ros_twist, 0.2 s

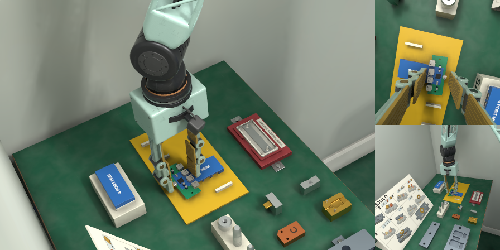R 549 -506 42, 0 0 -100, 100 7 0, 54. Camera 836 198 996, -28 -62 -73, -87 49 -8

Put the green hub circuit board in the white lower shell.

twist: {linear: {x: -0.005, y: 0.000, z: 0.010}, angular: {x: 0.00, y: 0.00, z: 0.00}}
gripper: {position: 0.058}
